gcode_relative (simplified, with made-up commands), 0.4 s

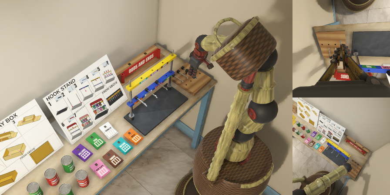R 476 -74 160, 19 -7 -98, -21 97 -11, 5. Base. Camera -422 840 1481, 52 -35 -78, -54 -84 1

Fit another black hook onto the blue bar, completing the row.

G91 G1 X-5.8 Y84.3 Z34.0 A-0.3 B-2.8 C-0.8 S0.0
